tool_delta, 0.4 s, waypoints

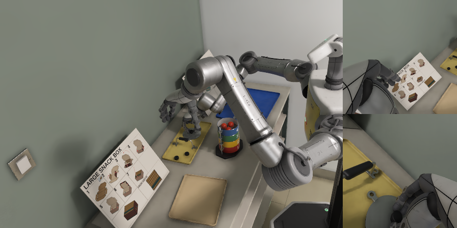R -59 1163 1492, 0 100 0, -97 0 26, 21, tips 15 32 134, 26 69 136, 7 69 135, -11 43 71. L -52 604 831, 0 100 1, 78 0 -62, 104, tips 9 10 133, 25 -112 135, 7 -113 135, -11 -113 131. Base. Camera 1995, -9 56 82, 99 15 0

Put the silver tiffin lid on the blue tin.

R501500502500500500481t500509498i499492498m500493498r500500497 L500500499500500500500 B500500500
